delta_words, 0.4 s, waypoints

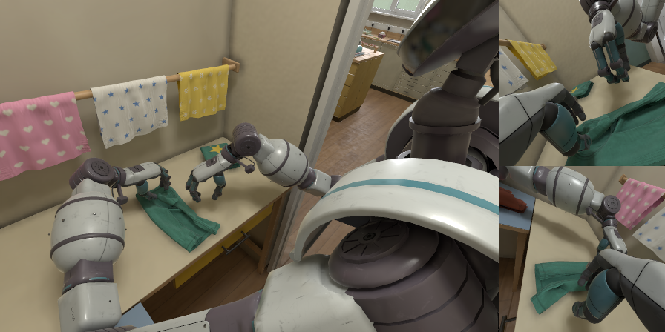R -76 624 611, -2 100 0, -98 -2 -18, 36, tips 21 30 153, 30 86 155, 6 86 155. L -253 655 650, 19 94 28, -53 33 -78, 32, tips 21 -32 153, 30 -84 154, 6 -84 155. Base. Camera 1526, 7 61 79, 99 -12 0

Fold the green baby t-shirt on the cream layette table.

R right 20 up 6 away 34 tipnear 1 cw 6 tipleft 4 close 1t500500500i500501500m500500500 L up 2 tipnear 1 tipleft 1 close 1t500501500i500500500m500500500
